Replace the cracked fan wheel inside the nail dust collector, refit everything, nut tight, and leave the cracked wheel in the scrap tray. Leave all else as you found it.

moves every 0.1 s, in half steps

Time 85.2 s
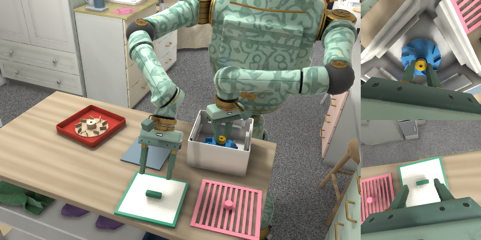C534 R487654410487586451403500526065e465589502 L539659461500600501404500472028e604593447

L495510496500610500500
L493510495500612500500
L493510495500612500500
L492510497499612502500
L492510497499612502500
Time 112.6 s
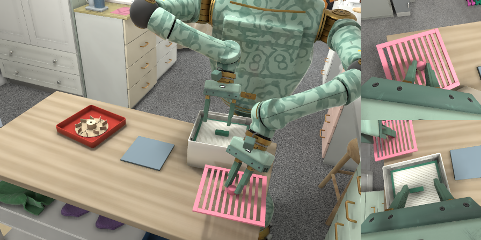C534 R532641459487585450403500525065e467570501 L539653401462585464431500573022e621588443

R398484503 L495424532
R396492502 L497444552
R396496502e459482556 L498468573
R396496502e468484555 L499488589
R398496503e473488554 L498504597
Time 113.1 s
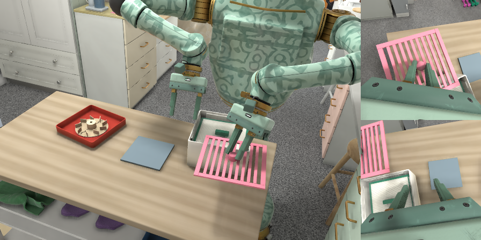C534 R504638461487585450403500525065e449569525 L539638418462585464431500573022e625577442

R399498503503502499500e478494552 L498514597
R411496501e486488542 L498514597
R425498502 L498514599
R447500501 L498514597
R464502500 L498514592e506490500
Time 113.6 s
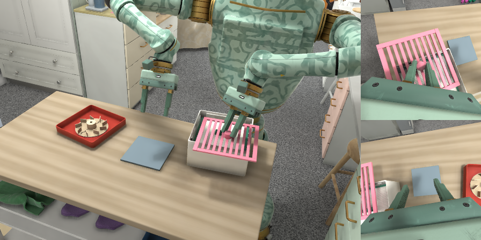C534 R483636462487586451403500526065e442570543 L540641445462585464431500573022e622576442

R482502498 L498512580
L499510563
L499508546
L496506528
R497504497 L495506513
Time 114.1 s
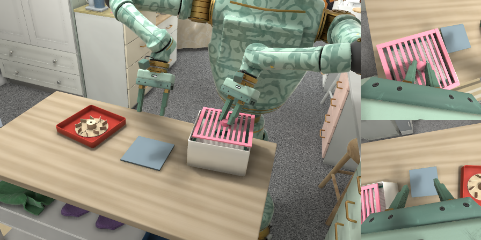C534 R481636462486586451403500526065e441571544 L540642461462585464431500573022e615576443

hold
hold
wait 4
L494502498
hold
hold
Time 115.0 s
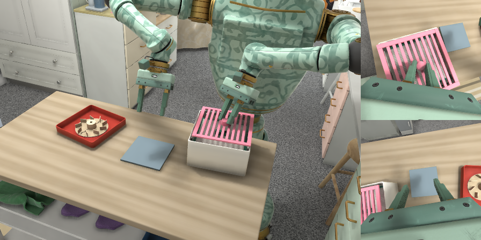C534 R481636462486586451403500526065e441571544 L540642462462586465431500573022e615576443

hold
L494508494502500494500
L491514490505500491500
L487512489
L485508488501500498500
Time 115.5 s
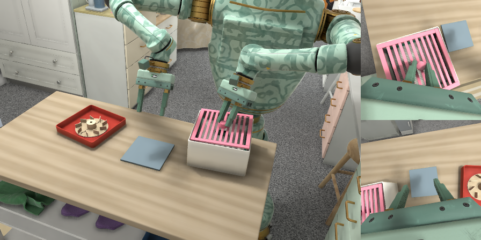C534 R481636462486586451403500526065e441571544 L539644460466588467431501573022e613576444

L488506492
L491508495497500501500
L495510496496500505500
L497512497495500507500
L500512500
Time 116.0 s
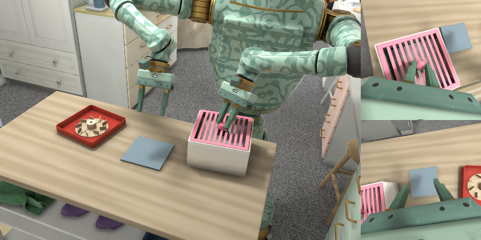C534 R481636462486586451403500526065e441571544 L539645460462585465431499572022e614578444

L504510501
L498506499498500499500
L495508496
hold
hold
hold
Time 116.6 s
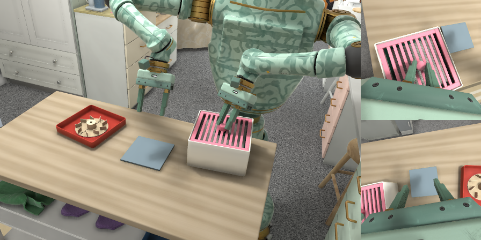C534 R481636462486586451403500526065e441571544 L539646460462585463431501572022e613579444

L495504496503500499522
hold
hold
L496504499
hold
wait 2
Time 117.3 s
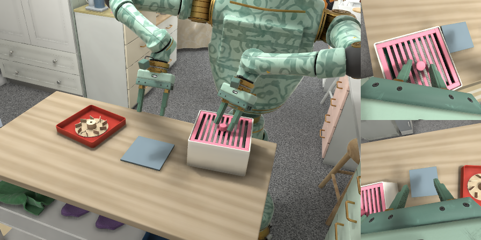C534 R481636462486586451403500526065e441571544 L539646461463586464431500572044e614579444

L495490496
L498472495
L506454489
L514442479
L524436468
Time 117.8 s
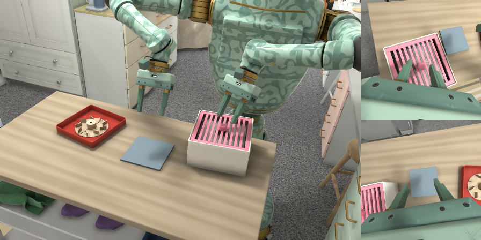C534 R481636462486586451403500526065e441571544 L541636459462586464431500572044e617572443

L530438462500500500500
L528448463
L521460469e583468504
L514472477
L507482486
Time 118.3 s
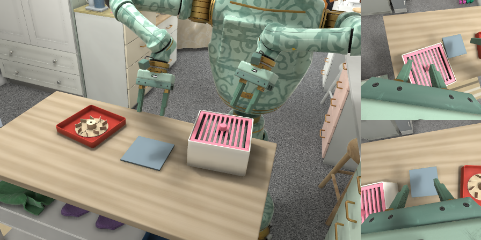C534 R481636462486586451403500526065e441571544 L548623451462585464431500572044e630564443

L501492490
hold
hold
hold
hold
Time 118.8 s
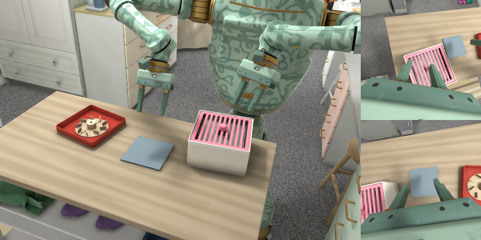C534 R481636462486586451403500526065e441571544 L549621450462586464431500572044e631563443

hold
hold
hold
hold
hold
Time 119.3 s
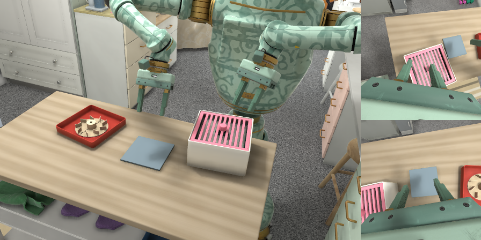C534 R481636462486586451403500526065e441571544 L549621450462586464431500572044e631563443

done
